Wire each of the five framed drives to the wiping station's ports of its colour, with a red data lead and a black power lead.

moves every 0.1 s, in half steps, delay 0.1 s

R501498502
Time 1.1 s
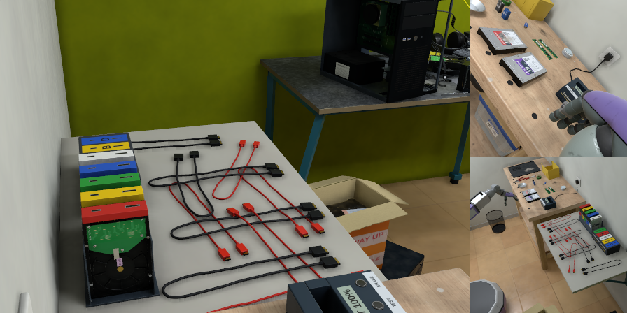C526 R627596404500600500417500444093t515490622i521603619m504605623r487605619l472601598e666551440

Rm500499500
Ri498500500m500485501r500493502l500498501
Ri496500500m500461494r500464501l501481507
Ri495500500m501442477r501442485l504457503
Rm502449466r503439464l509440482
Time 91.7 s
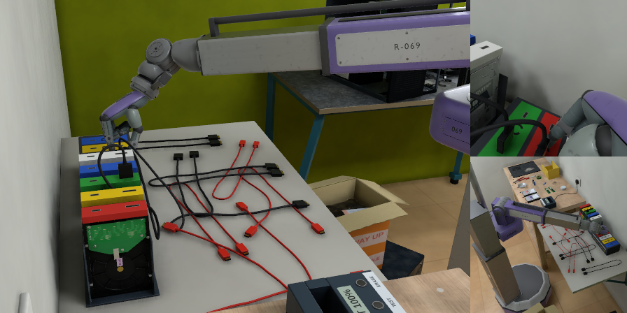C526 R443631513509593464404498471000t517534621i515566623m507533570r492529563l483531556e487582534

R500502500500494500500t504540475i509455478
R500504500t504541474i509454477
R501506502t505541473i509454476
R503506501
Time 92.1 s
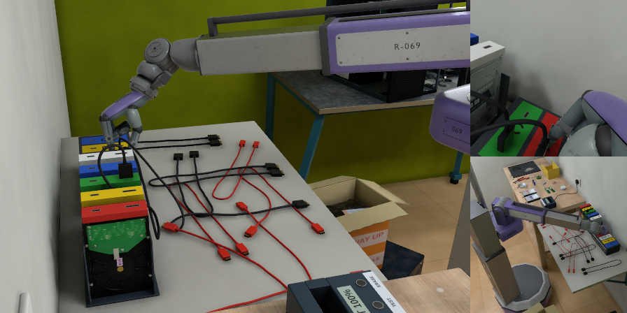C526 R443631513510593464405498469000t516534621i516566623m507533570r492529563l483531556e486582535

R504508500
Rt505539475
R500508500t505538476i510452475
R497508499
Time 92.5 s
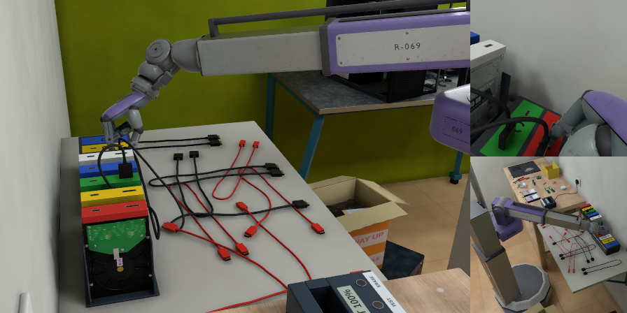C526 R443631513510593464405498469000t517537620i515568623m507533570r492529563l483531556e487583535

R494510496
hold
R496510495
R500512496
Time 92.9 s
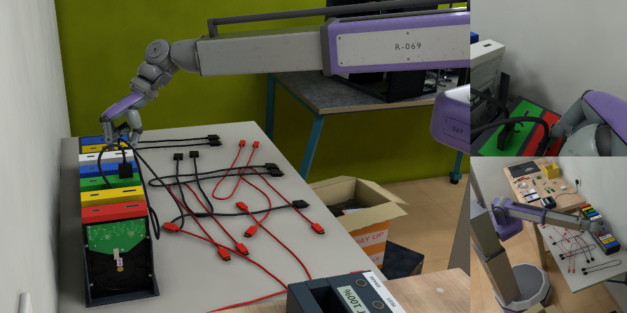C526 R443632513510593464405498469000t518536620i515567623m507533570r492529563l483531556e486583535

R503514496
R502514499t503538476i510452475
R500514500
R495514498
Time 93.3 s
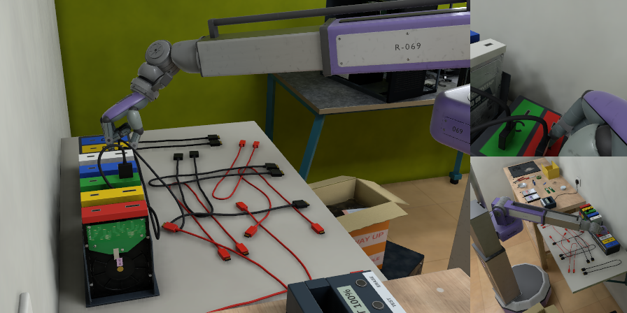C526 R443632513510593464405498469000t518536620i515568623m507533570r492529563l483531556e487583535

R492516497
R493516494
R495516494t504539475i509453477
R497518495
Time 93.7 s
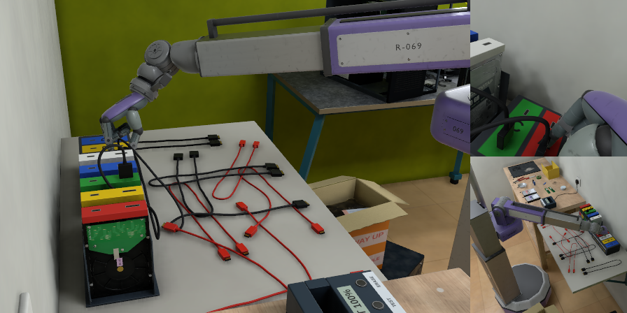C526 R443632513510593464405498469000t518536620i515567623m507533570r492529563l483531556e486583535

R498518496
R498520496
R496520495
hold
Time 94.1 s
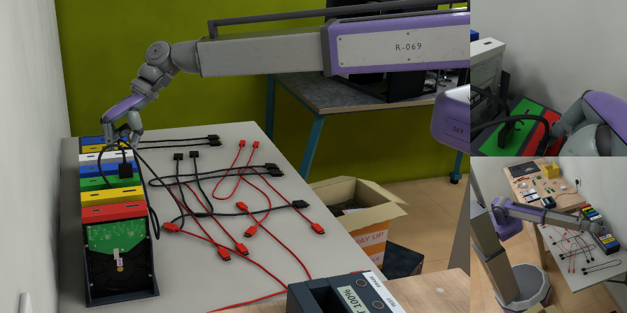C526 R443632513510593464405498469000t518536620i516568623m507533570r492529563l483531556e486584535

hold
R496516495
R498514496500498500500
R499512498
R499512498
R501510497
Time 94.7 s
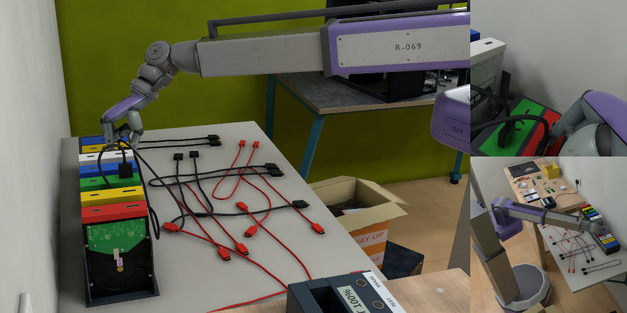C526 R443632513510593464405498468000t518536620i516568623m507533570r492529563l483531556e486584535

hold
R502510499
hold
R499512498
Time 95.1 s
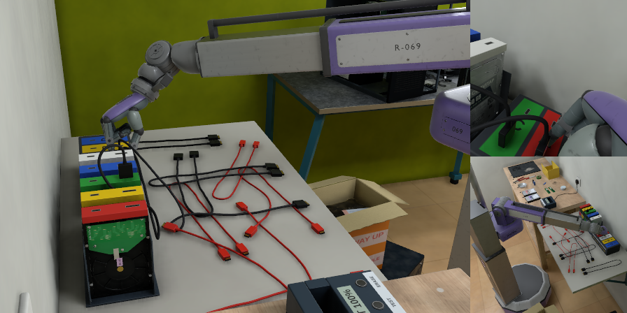C526 R443632514510593464405497468000t518537620i515569623m507533570r492529563l483531556e487584535

R496512497
hold
R496514497
R498514496
R501516497
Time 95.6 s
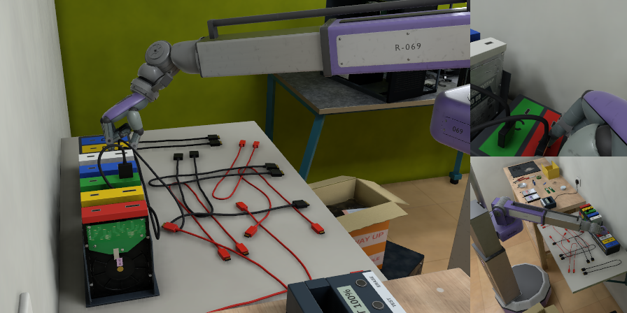C526 R443632514510593464405497468000t518537620i515568623m507533570r492529563l483531556e486584535

hold
R499516498
R496518497
R494518496
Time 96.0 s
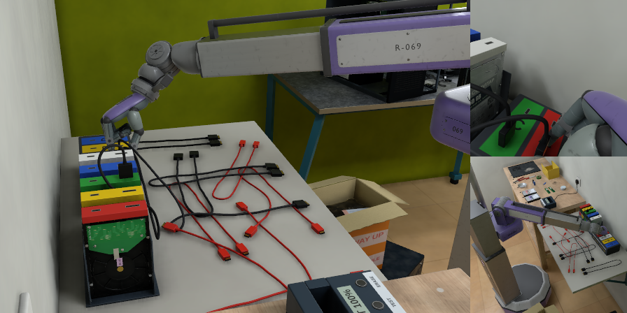C526 R443632514510593464405497468000t518537620i515569623m507533570r492529563l483531556e487584535

R493518494
hold
R496520495
hold
R498520496
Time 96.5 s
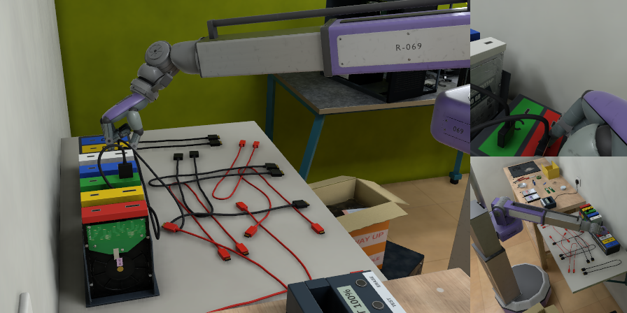C526 R443632514510593464405497468000t518537620i516568623m507533570r492529563l483531556e486584535

hold
hold
R496516497t504537477i509453477
R496512497t503535478i508454479
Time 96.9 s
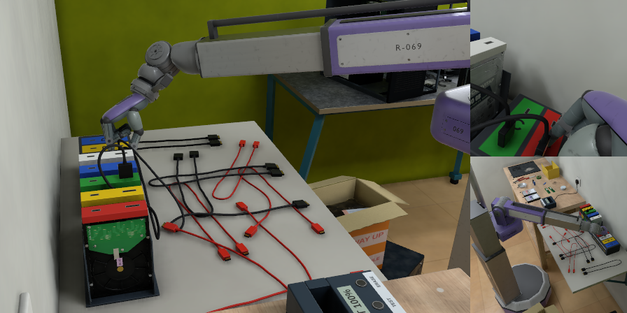C526 R443632514510593464405497468000t519537620i516568623m507533570r492529563l483531556e486584535

R498508496t503534479i508456480
R498506496
R499506498499500503500t502533481i507457482
R499506498497500508500
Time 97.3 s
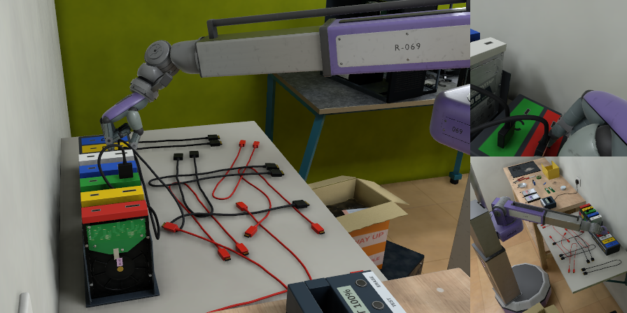C526 R443632514510593464405498468000t519536620i515568623m507533570r492529563l483531556e486584535

R502508499498500510500i507459482
R501508497498500510500
R501508497i507460483
R501508497
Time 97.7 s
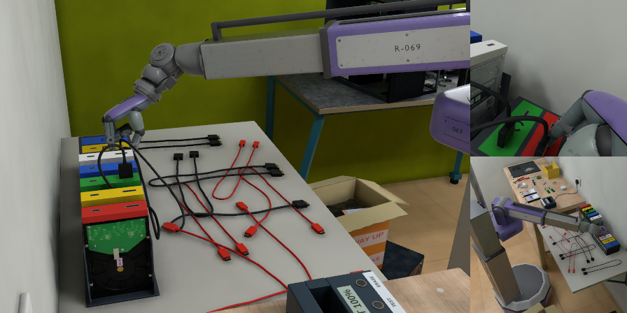C526 R443632514504593463406491468000t519535620i516567623m507533570r492529563l483531556e489585536

R501508497501500497500
R500508500501500493500t503533481
R500508500502502490500
R502510499503502488500
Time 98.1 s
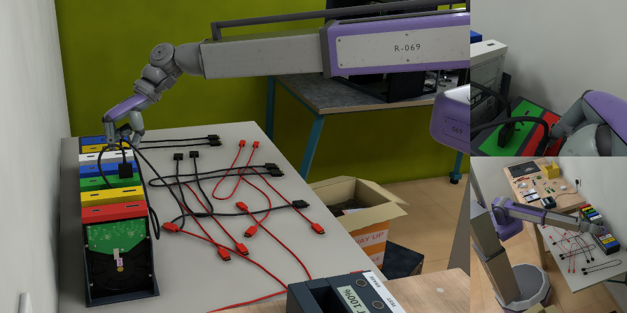C526 R443632514506593463406493468000t518536620i515567623m507533570r492529563l483531556e488585536

R501510497504502489500
R501510497503500492500
R501510497502498495500
R501510497501494497500
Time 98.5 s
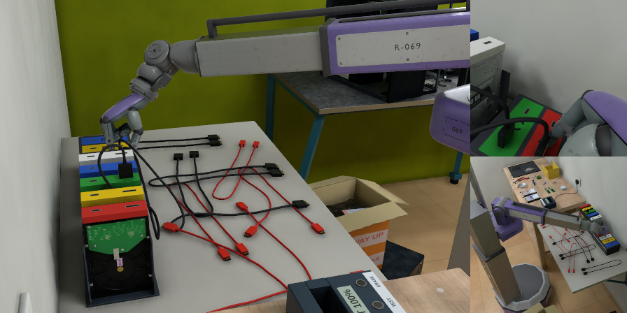C526 R443632514511593464405499468000t518536620i515567623m507533570r492529563l483531556e486583535

R501512497500494500500
R502512499
R502512499500500500500
R502512499500504500500
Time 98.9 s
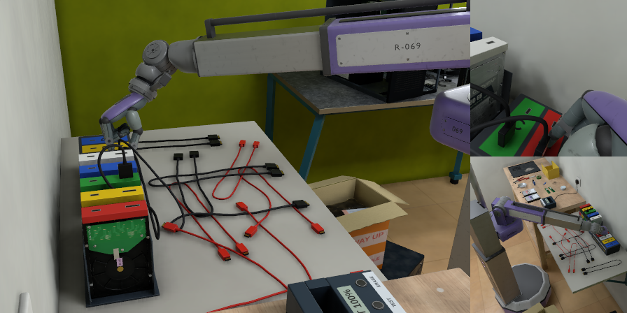C526 R443632514512593464406499466000t519536620i515567623m507533570r492529563l483531556e485583536

hold
R502512499500502500500
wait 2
Rt502536478i508457481
R504512498t503538476i509455479
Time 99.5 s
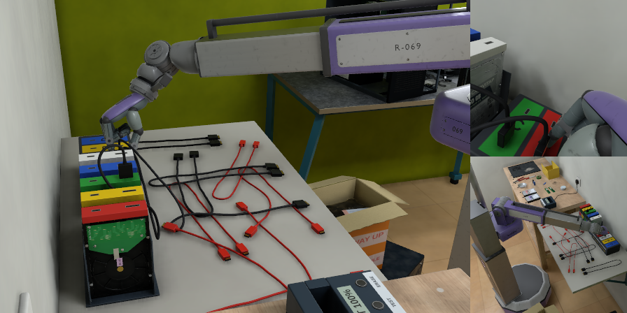C526 R443632514510593464406498467000t519536620i515567623m507533570r492529563l483531556e486584536

R504514498i509454478
R504516498
R504516498
hold
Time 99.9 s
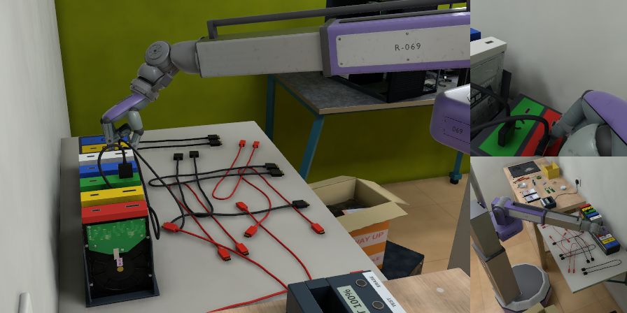C526 R443633514510593464405498467000t519537620i515568623m507533570r492529563l483531556e486584536

R499516498
R496518497
hold
R499518494
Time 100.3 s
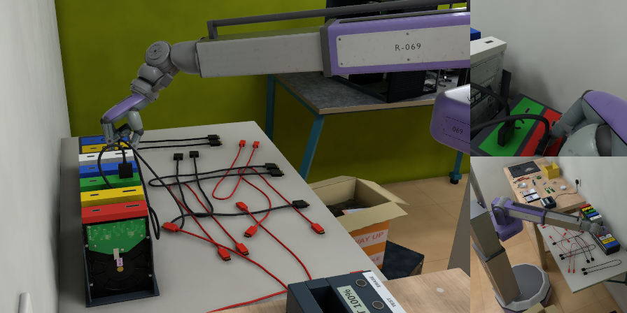C526 R443633514510593464405498467000t519537619i515568623m507533570r492529563l483531556e486584536

R502518495
R503520496
hold
hold
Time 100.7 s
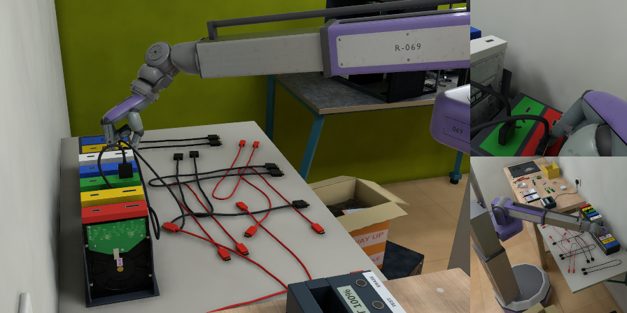C526 R443633514510593464405498467000t519537619i515568623m507533570r492529563l483531556e486584536

R498516496
R496516495
hold
R497518495
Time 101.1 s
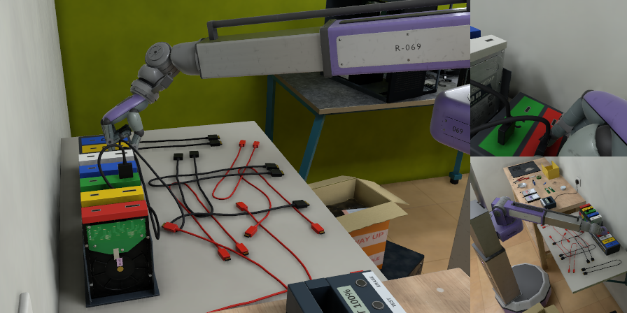C526 R443633514510593464405497467000t519537620i515568623m507533570r492529563l483531556e486584536

hold
R500518496
hold
hold
hold
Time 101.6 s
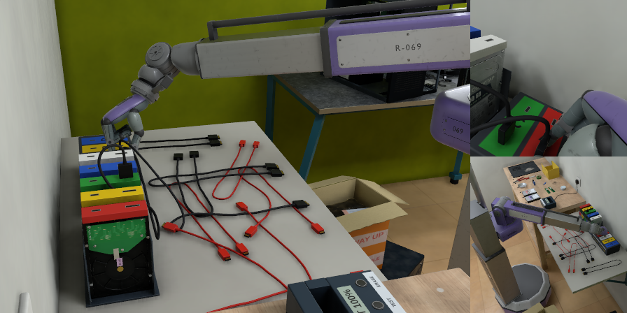C526 R443633514510593464405497468000t519537620i515568623m507533570r492529563l483531556e486585536

hold
R500520496
R502520495
hold
R500520496
R497522495
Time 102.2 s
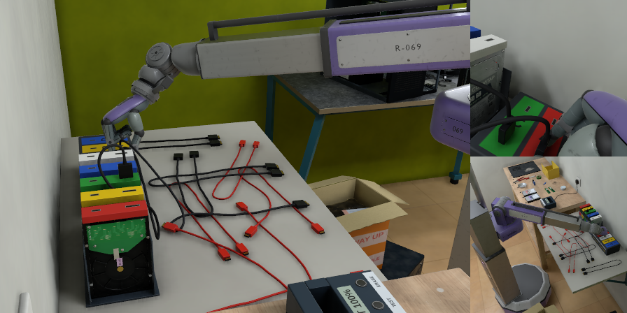C526 R443633514510593464405497468000t519537619i515569623m507533570r492529563l483531556e486585536

R495522494
hold
R497522493
hold
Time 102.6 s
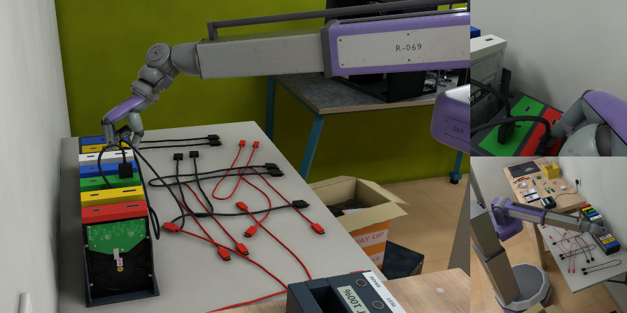C526 R443633514510593464405497468000t519537620i515568623m507533570r492529563l483531556e486585536

R499522494
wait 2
R498516496t501520491i504474493
R498508496t499500500i500501500r500500499l500500499
R498506496t500499500r500500501l500500501
R498502496r499500500l500500501
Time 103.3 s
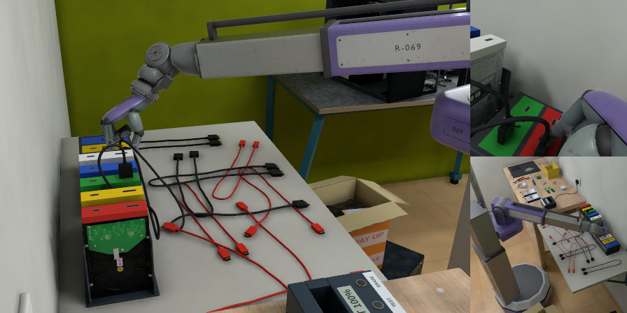C526 R443633514510593464405498467002t519535620i515569623m507533570r492529563l483531556e486585536

R499498498t500501499i500501500r499500500l501500500
R499494498t500501499r500500499
Rt500497499i500505500m500500501r501500500l501500501
Rt498492501i500504500m500500503r500500505l500501505
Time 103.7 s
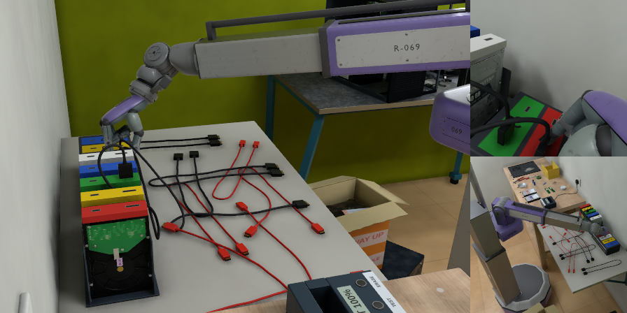C526 R443633514511593464405498467005t519532620i515571623m507533570r492529564l483530556e486584535

Rt497491501i500502500m499502511r499501510l500499507
Rt497493502i500499500m499501507l500501507
R500492500t498498501i500498500m499503511r499501506
R501486502i500497500r500502505l500502507
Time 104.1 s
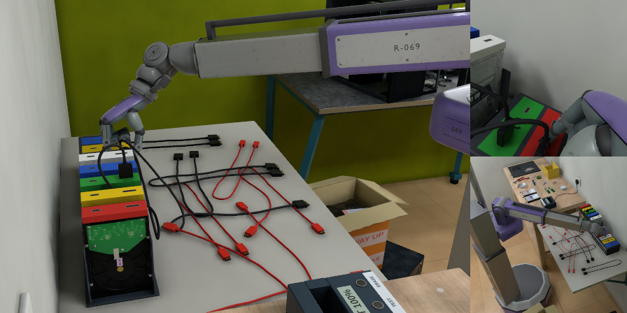C526 R443633514511593464405498467015t516524621i515574623m507534578r492530572l483530562e486584535

R500476504m500502507l500501506
R499466507r500501503l500501502
R497450512m500501502l500501502
R498442514l500501502
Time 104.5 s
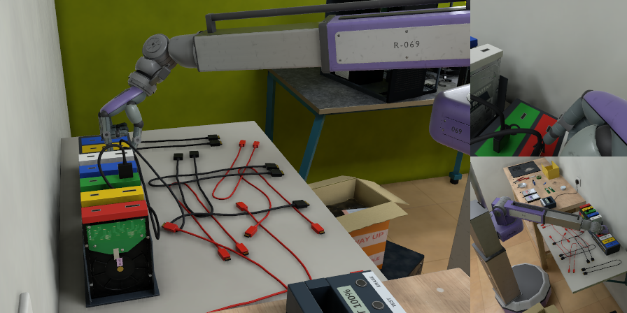C526 R442628515511593464405498467014t515524622i515571623m506536586r492531578l482532568e485580536

R499456512
R502480504
Rl500500501
hold
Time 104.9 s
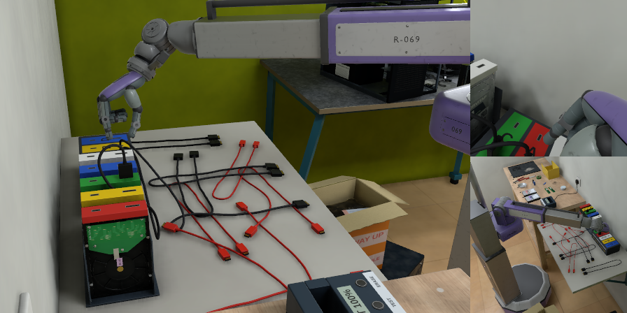C526 R442621517511593464405498467015t515524622i515571623m506536586r491531579l482533570e485574538

hold
R499504494503504492500t500503500i500496500
R499508487506506484500t500506500i500495499
R498512481508508479500t500504500i500495499
R499512483506508480500t500504500i500496499
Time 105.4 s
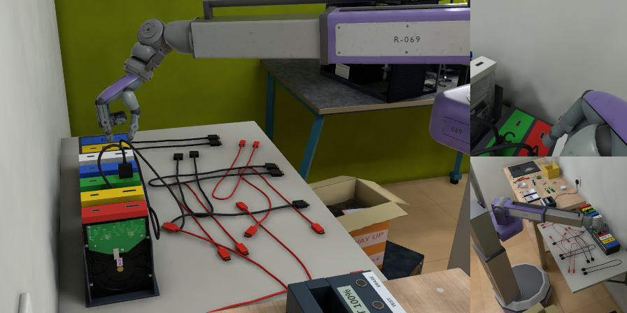C526 R442622515516593466405506470009t515528622i516567623m506536587r491531579l482533570e483573536

R502512486505504487500t500503500i500501500
R506510489t499504500i500499500
R507506492t499501500
R505502496500500500500t501511497i501494499m500499499r500499498l500500499
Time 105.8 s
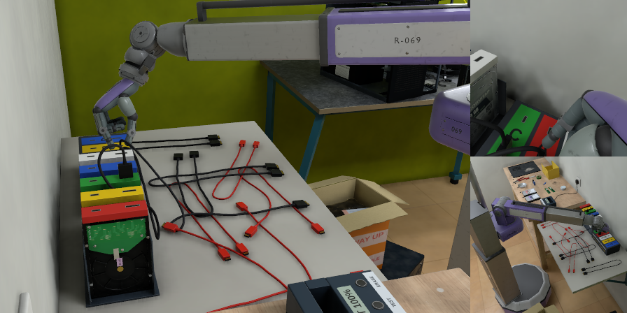C526 R442625513523592468405514473004t515532622i516565622m506536587r491531579l482533570e480573532

Rt500501500i499505501m500500501r500500499l500500501
Rt500500501i499503501l500500501
Ri499502501m500500501
Ri501496500
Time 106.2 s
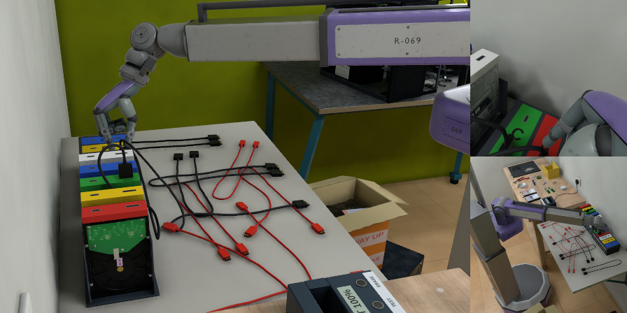C526 R442625512523592468405514473003t515534622i515567623m506536587r491531578l482532570e481574532

Rt500503500i501495499
R502500499t500504500i501495500
Ri500498500
Ri500498500
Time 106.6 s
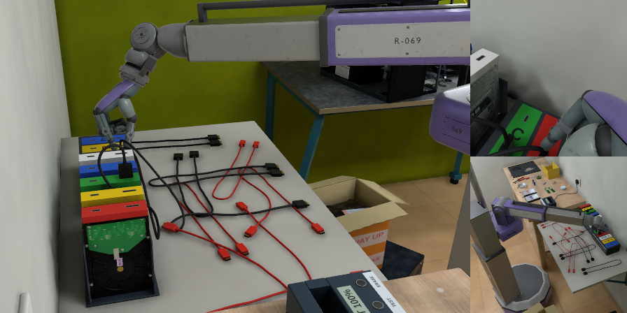C526 R442626512523592468405514473000t515536622i516561622m506536587r491531578l482532570e481574532

Ri500499500
Rt500501499
Rt501509497i501492498m500500498r500499498l501500499
R502502499t500501500i500498500m500500499r500500499l500500501
R502504499t500506498i501494498m500500499r500500499l501500500
R500508500t499498501i500501500m500500501r499500500l500500501
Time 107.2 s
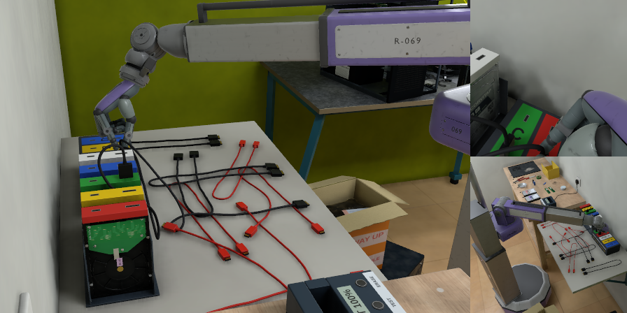C526 R442626512523592468405514473000t516540621i516557621m506536586r492531578l482532570e481574532

R499514498
R499516498t500503499i500499500m500499500
R499514498t502520491i503483494m500499497r501499497l501500498
R499514498t505536478i506468483m500498496r501499496l502499496
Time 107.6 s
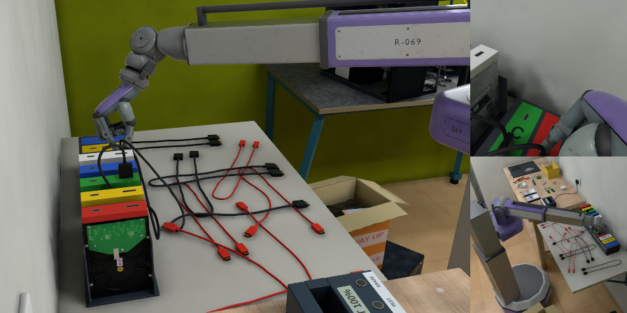C526 R442627512522592468405514473000t515537622i517556621m506536587r491531578l482532570e480576532

R496514497t506541474i507466479m500498496r501499496
R494514496t504535481i504475486m500498496r500499496l502500496
Rt503529487i503483492m500498496r500499496l502500496
R500514496t501521493i501492497m500498496r500499496l501499496
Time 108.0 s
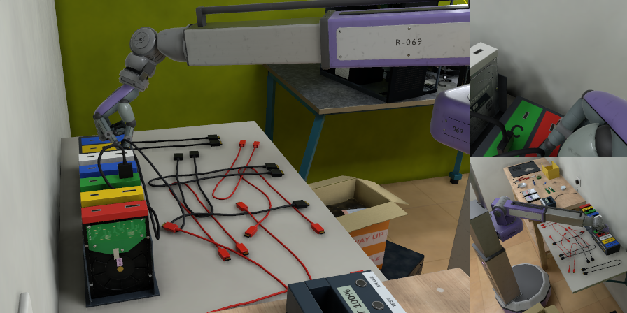C526 R442628513523592468405514473000t516538622i518548619m506534583r492530574l483531566e480576532

R504514498t500512497i500501500m500499496r500499496l501499496
R505516497t499508499i499504501m501499496r500499496l500499496
R504518498t500508499i500502501r500500497l500501500
R500520496m500501500r500501501l499501505
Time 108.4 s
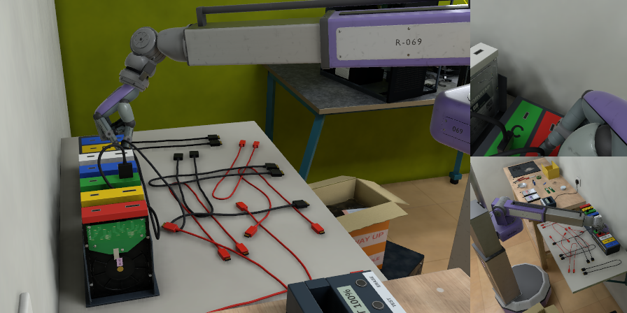C526 R442628512523592468405514473000t515538623i518551620m506534580r492529570l484530560e480576532

R498522496m500501502r499501504l499501507
Rm500501503r499501505l500501506
Rm500500503l500501505
hold
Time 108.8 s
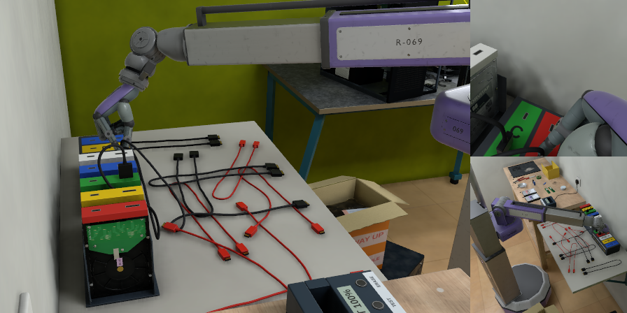C526 R442628513523592468405514473000t516538624i518552620m507535581r491530574l482531565e480576532

hold
R501516497t499508498i499501500m500501502r500501500
R501510497t499502498i498505501m500501503r500501501l500501502
R502506499t499494498i498512502r500501502
R502502499t500490498i498514503l500501502
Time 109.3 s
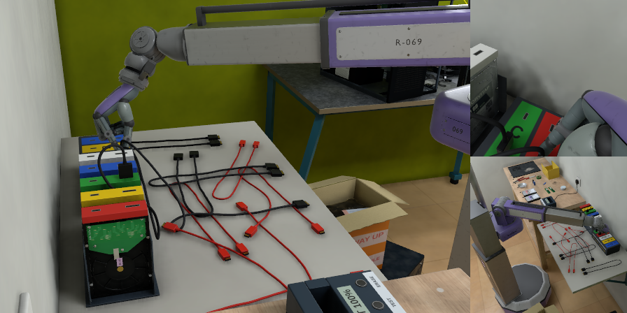C526 R442628512523592468405514473000t515537624i517553620m506536584r491531577l482532568e480576532

R503498501t500490499i498516503m500501502
R501496502i498517502l500500502
R499488503t499498500i498511501
R497476504i500501500
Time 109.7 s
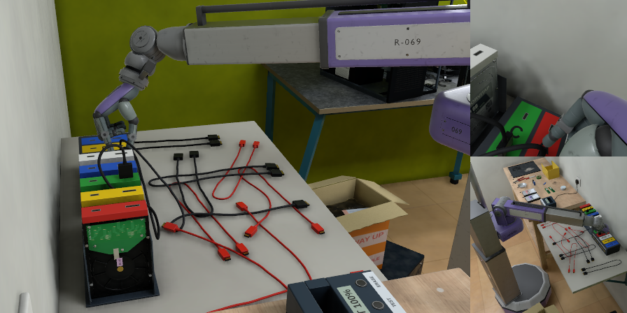C526 R442627513523592468405514473010t515528622i515569623m506536586r491532578l482532570e480576532

R495464509i500497500
R493458512
R495470509i500498500
hold
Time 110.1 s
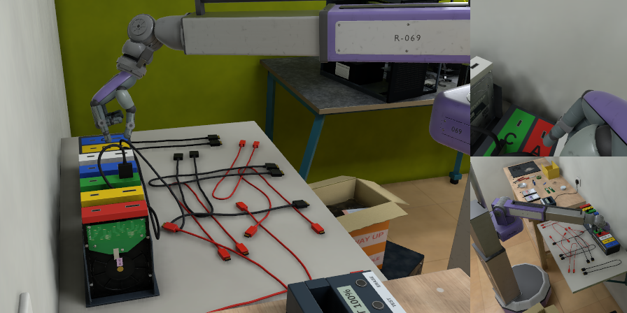C526 R441621515523592468405514473010t514528622i515568623m506537586r491532578l481532571e479570534

R500496500
Rt501500500
hold
R513492499502504499500t500498500i500502500
